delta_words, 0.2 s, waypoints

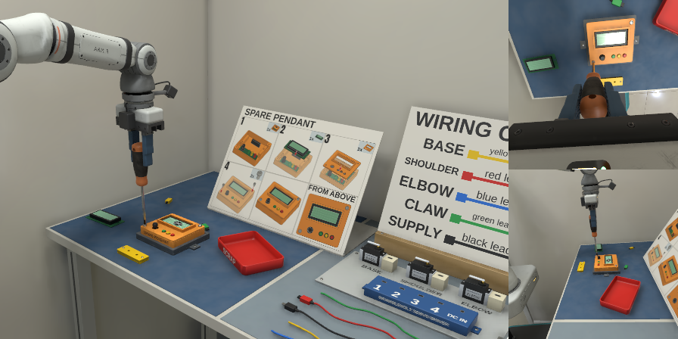R -247 365 1128, 0 100 0, 78 0 -63, 31. Camera 566, 1 32 95, 100 -2 0

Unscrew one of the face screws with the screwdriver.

R down 1 tipaway 0 close 10
